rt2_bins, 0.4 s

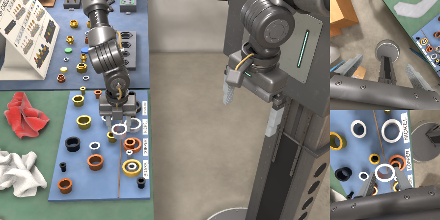R 402 -328 98, -2 -5 -100, -83 55 -1, 49. L 363 136 465, 0 0 -100, 0 -100 0, 110. Camera 895 547 1020, -47 -60 -65, -80 60 2

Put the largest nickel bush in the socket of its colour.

0 79 96 115 124 131 128 167 128 128 128 128 128 128 0
